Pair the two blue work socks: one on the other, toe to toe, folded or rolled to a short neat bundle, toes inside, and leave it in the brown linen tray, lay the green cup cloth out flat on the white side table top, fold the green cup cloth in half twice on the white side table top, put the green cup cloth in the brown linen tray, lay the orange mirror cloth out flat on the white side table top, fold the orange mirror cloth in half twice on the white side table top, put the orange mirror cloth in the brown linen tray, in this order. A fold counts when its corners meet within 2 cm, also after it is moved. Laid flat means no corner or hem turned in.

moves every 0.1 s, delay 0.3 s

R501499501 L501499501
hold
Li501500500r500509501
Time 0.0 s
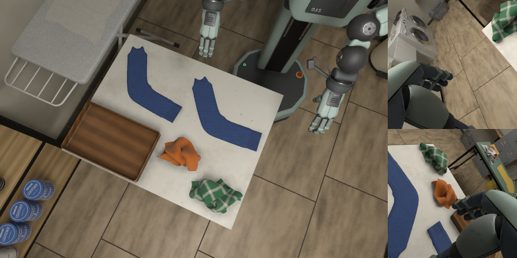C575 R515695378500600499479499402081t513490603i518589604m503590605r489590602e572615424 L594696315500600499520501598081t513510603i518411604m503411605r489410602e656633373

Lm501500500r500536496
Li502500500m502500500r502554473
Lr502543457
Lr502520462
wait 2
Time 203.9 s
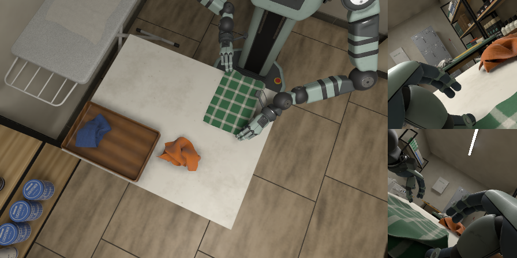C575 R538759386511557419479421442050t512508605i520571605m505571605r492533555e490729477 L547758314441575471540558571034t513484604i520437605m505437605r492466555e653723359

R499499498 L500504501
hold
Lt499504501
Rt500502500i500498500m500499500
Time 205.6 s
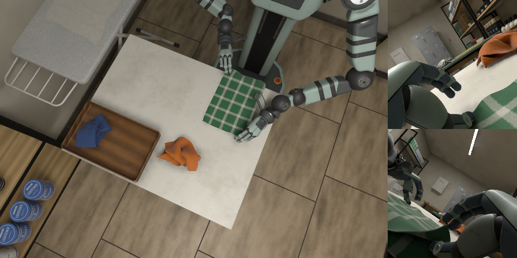C575 R538760386511557419479421442024t513519605i520556605m505555605r492533555e490730476 L547761313440575471540559571032t513482604i520437605m505437605r492466555e652724360

R501501501t499505500i500496500m500495500
Rt500506500i500496500m500495500 Lt497511500
R501499502t500506500i500496500m500495500 Lt497512500
R501497501t500506500i500495500m500495500
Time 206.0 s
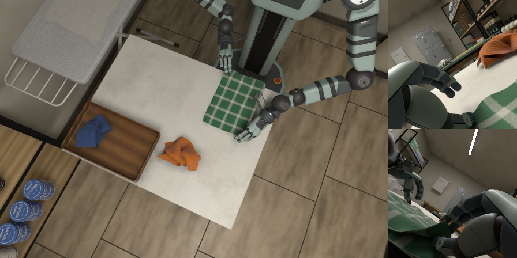C575 R538761386511557419479421442012t513526605i520552605m505549605r492533555e490730476 L547761313440575471540559571032t513482605i520437605m505437605r492466555e652724360

R501496501t500506500i500495500m500495500
R500496501t500506500i500495500m500495500 Lt497512500
R500496501t500507500i500495500m500494500
Rt500509499i500494499 Lt496513500
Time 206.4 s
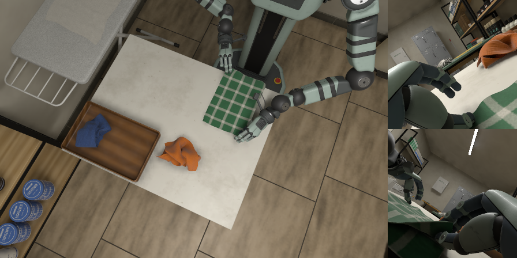C575 R538760386511557419479421442001t513532605i520546605m505544606r492533555e490730476 L547761313440575471540559571033t513483604i520437605m505437605r492466555e652724360

R501498500t500505498i500493498m500495498
Rt500514496i498493498m499493496
Rt501521493i497491496m498490494r500501498
Rt502527490i496489495m498488493r500500497
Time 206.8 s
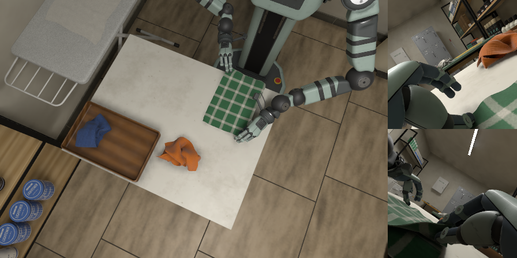C575 R538759386511557419479421442000t513531606i521544606m506542608r492533555e489729476 L547761313440575471540559571033t513483604i520437605m505437605r492466555e652724360

Lt496513500
Rr500500498
Rr500500498 Lt496514500
Ri496493497r500500498
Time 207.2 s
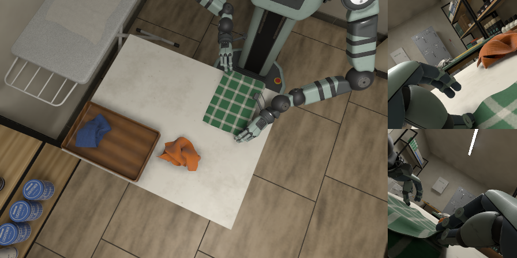C575 R538759386511557419479421442000t511532606i520539604m505541607r492534552e489729476 L546761313440575471539559571033t513483604i520437605m505437605r492466555e652724360

R501501502r500500498
R502503505r500500498
R503504507i497492496r500501498
R504504507
Ri498491496r500501499 Lt497514501
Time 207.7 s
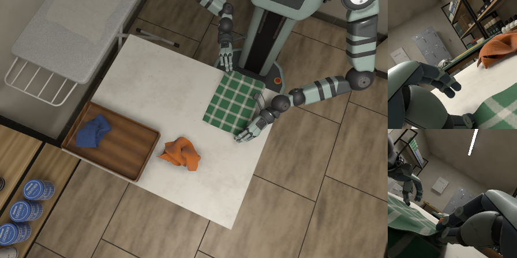C575 R538759387511557419479421442000t511533606i520540605m506541607r492534550e490729477 L546761313440575471539559571034t513484604i520437605m505437605r492466555e652724360

Rr500501499
hold
hold
R500499499i496492497r499501499
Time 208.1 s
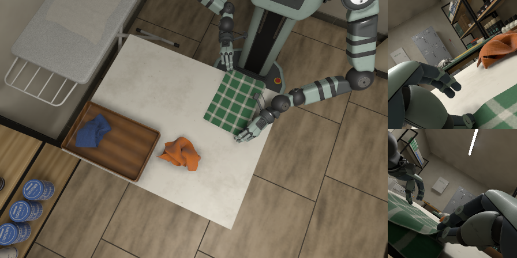C575 R539761389511557419479421442000t511534606i520541605m506541607r492535548e490730477 L547761313440575471539559571034t513484605i520437605m505437605r492466555e652724360

R500497499t503519493i497496498m499492495r500500501 Lt496514499
R500497499t502505497i499504500m500503497r500499504
R500497499t501493498i501514501m499511498r500500506
R499497499t501490499i500515501m499513499r500499507e500500503
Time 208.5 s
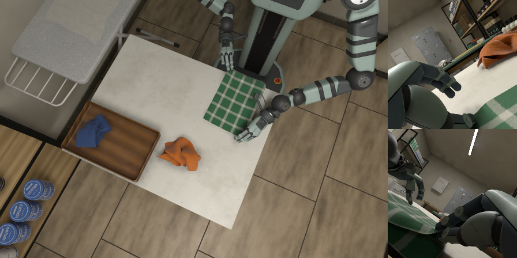C575 R539760388511557419479421442000t511534606i520539605m506541607r491536547e490730477 L547761313440575471539559571034t513484605i520437605m505437605r492466555e652724359

R500497499t501489499i500514499m499511500r500499504
R500498499t500494500i499506499m500505500r500499503
Rt500498500m500501500
Rm500499500
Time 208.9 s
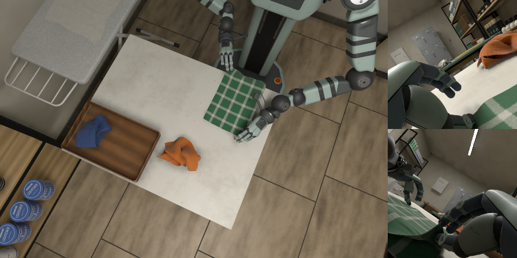C575 R539759388511557419479422442016t512526604i520553606m505554605r492534555e490730478 L547761313440575471539559571034t513484604i520437605m505437605r492466555e652724359

Ri500499500
hold
Lt497513500
hold
R501499501 L502503502
R502499503 L502496502
R502499507 L503489505t497512500
R503499511 L506482513
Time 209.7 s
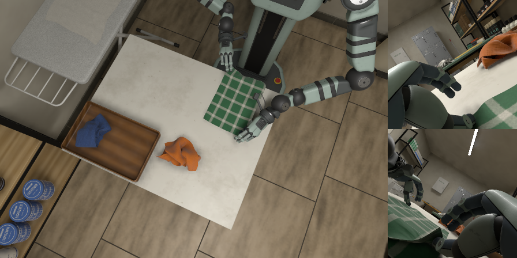C575 R538759388511557419479421442019t512523604i520555605m505555605r492534556e490730478 L547761313440575471539559571034t513484604i520437605m505437605r492466555e652724359

R503499513 L507480516t499501500
R502499509 L505487511t502491500
Lt503489500e502501503
hold
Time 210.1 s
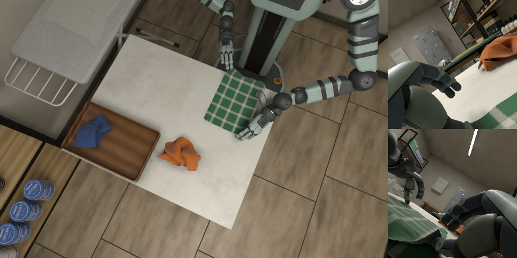C575 R539759390511557419479422442019t512524604i520555605m505555605r492534556e490729480 L548756316441575471540558571046t510496605i520437605m505437605r492466555e656722359

hold
Lt500498500
hold
Lt500499500
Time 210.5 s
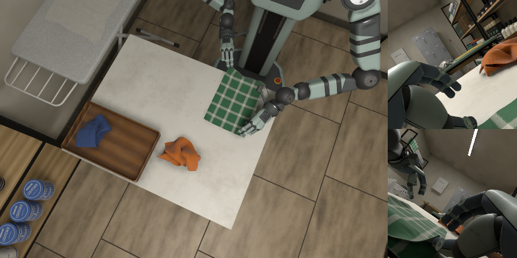C575 R539759392511557419479422442019t512524604i520555605m505555605r492534556e490728480 L549754318441575471540558571036t512486605i520437605m505437605r492466555e656722360

R501499502 L502499501
hold
L501500502
hold
hold
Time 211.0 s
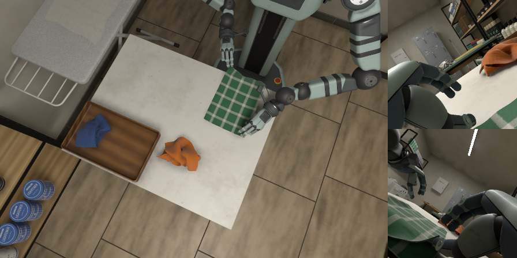C575 R539759392511557419479421442019t512524604i520555605m505555605r492534556e490728480 L549753318441575471540558571034t512484605i520437605m505437605r492466555e657722360

R502500506t500499500i500502500m500502500 L507493515t500501500i500499500m500499500
R503499510t500495500i500505500m500505500 L514488531499500501500t500504500i500495500m500495500
R504499510t500492500i500509500m500508500 L519489543497500502500t500508500i500492500m500492500e518507518
R504500508t500490500i500510500m500510500 L521494548497499502500t500508500i500492500m500493500e517512524
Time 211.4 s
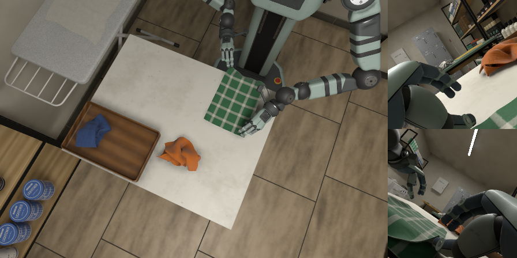C575 R540759393511557419479422441019t512523604i520555605m505555605r492534556e490728480 L550753320441575471540558571034t512484605i520437605m505437605r492466555e658722360

R503500506t500489500i500511500m500511500 L522497549497499502500e515513527
R503500505t500491500i500509500m500509500 L522498549497500502500i500498500m500498500e514512528
R503500505t500494500 L521498548496500502500e513512529
R503500505 L521498549e513511532
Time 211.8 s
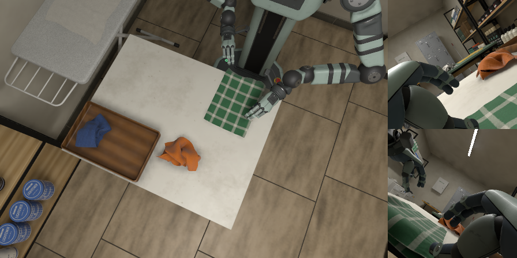C575 R541759396511557419479421442040t512513605i520566605m505566605r492534556e491728482 L558750339439573468538562569050t512492605i520429605m505429605r492466555e665725369

R503500506 L521497549497500501500
R503501505 L521498549496500502500
R503503504499500501500 L521504546495499503500
R504506502 L518512542494499503500
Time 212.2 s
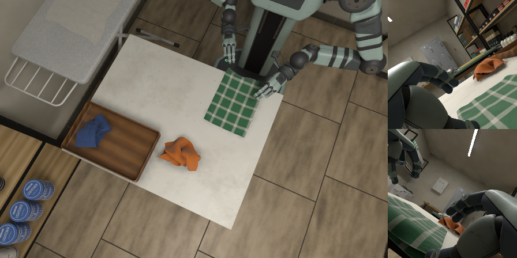C575 R542759398511557419479421442051t512508605i520572605m505571605r492534556e491728483 L567749360438570466537565566052t512493605i520428605m505429605r492466555e671729382

R504511499498500500500 L513524532493500504500e505504525
R504515497498500500500 L509533521492500504500e499506519
R503514496498500501500 L505532512493500504500e495507513
R502509496 L503523507495501503500e494507508
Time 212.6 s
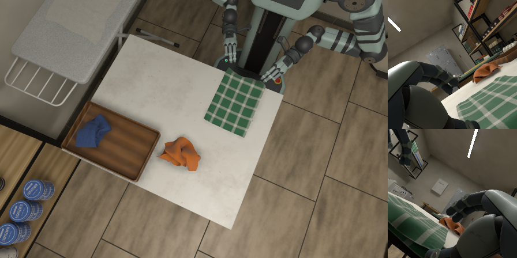C575 R543761399511556418480420443052t512507605i520572605m505572605r492534556e493730483 L574753376435564459534572560052t512493605i520428605m505429605r492466555e675731394

R501505498 L501513503497501502500
hold
hold
hold
